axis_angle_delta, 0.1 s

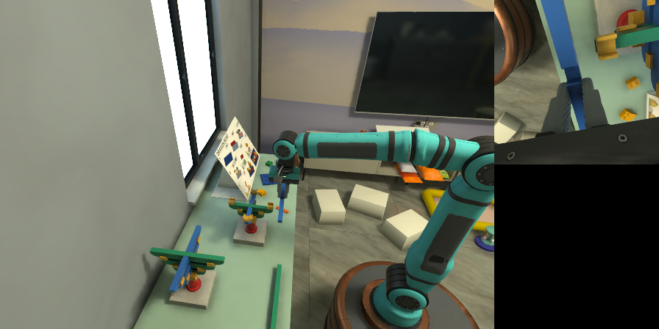R 582 -46 953, 0 0 -100, 99 13 0, 15. Camera 467 758 1639, 25 -79 -56, -95 -30 -2

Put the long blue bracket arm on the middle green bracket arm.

position: 5.7 1.1 1.9; rotation: 0.13 0.24 -0.96 0.4; gripper: 0.8
